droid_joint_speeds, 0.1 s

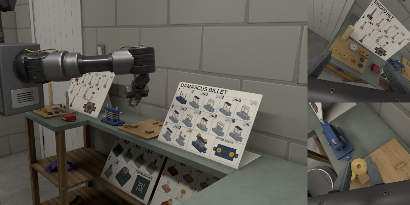R joints 102 63 -108 108 -43 9 -98, 564 -312 956, 36 51 -78, 82 -57 1, 30. L joints 33 147 -40 144 -5 13 -32, 351 426 1176, 73 -23 -64, 2 -93 36, 110. Torso joints 695. Base. Camera -618 -1226 1306, 81 54 -23, 56 -83 1

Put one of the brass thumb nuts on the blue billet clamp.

[-0.05, -0.46, 0.08, -0.15, -0.04, 0.33, -0.26, 1.00, 0.01, 0.00, -0.01, 0.00, 0.00, 0.01, -0.01, 0.00, 0.000, 0.000, 0.000, 0.00]
